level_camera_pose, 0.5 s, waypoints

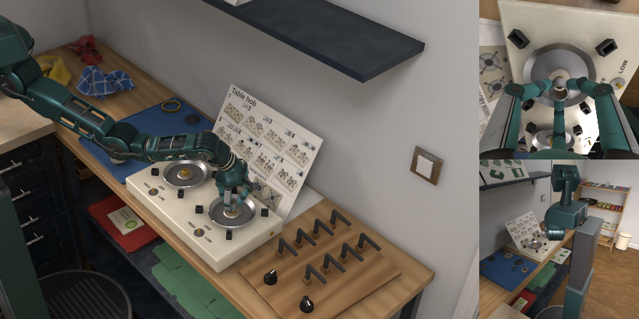R -24 1232 1316, 0 100 0, -96 0 -28, 28, tips 0 -22 152, 20 11 151, -19 11 152. Base. Camera 1343, 0 63 78, 100 0 0
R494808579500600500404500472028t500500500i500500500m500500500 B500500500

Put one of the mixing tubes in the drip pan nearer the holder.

R494812579501600500404501472025t500499500i501500500m499500500
